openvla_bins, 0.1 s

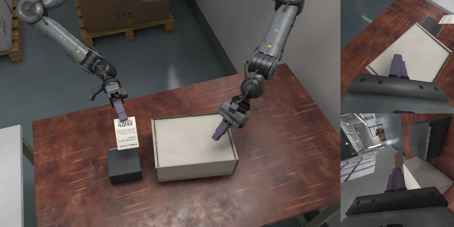R -171 17 1112, 38 87 -32, -4 36 93, 0. L 163 81 1073, -53 80 30, -66 -61 44, 0. Base. Camera 1102, 0 -59 -81

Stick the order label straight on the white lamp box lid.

145 125 124 128 129 129 1 128 128 128 128 128 128 0 128 128 128
